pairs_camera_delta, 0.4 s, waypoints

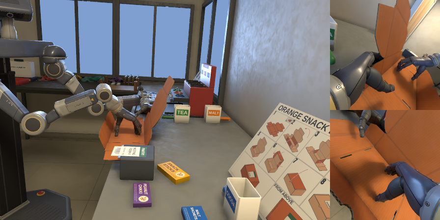R -186 109 1153, -8 95 30, 88 -7 46, 83, tips 14 -3 125, 21 98 126, 5 93 124, -12 99 122, -28 99 105. L -120 40 1303, -40 53 -74, -90 -7 44, 82, tips 15 1 124, 23 -97 125, 4 -95 125, -12 -95 122, -28 -96 106. Base. Camera 1204, 6 -97 -25

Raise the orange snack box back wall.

R: position x=-2 y=+9 z=+1 rotation rx=-0.4 ry=-0.3 rz=+1.5 grip=+3 thumb thumb_x=+1 thumb_y=-1 thumb_z=+0 index index_x=+0 index_y=+0 index_z=+0 middle middle_x=-1 middle_y=+5 middle_z=+1 ring ring_x=+0 ring_y=-1 ring_z=+0 little little_x=+0 little_y=+0 little_z=+0 | L: position x=-8 y=+13 z=-14 rotation rx=+7.6 ry=-16.2 rz=-10.8 grip=-3 thumb thumb_x=+0 thumb_y=+0 thumb_z=+0 index index_x=-1 index_y=+6 index_z=+1 middle middle_x=+0 middle_y=-1 middle_z=+0 ring ring_x=+0 ring_y=+0 ring_z=+0 little little_x=+0 little_y=-1 little_z=+0 | base forward=+0 left=+0 turn_left=+0.0
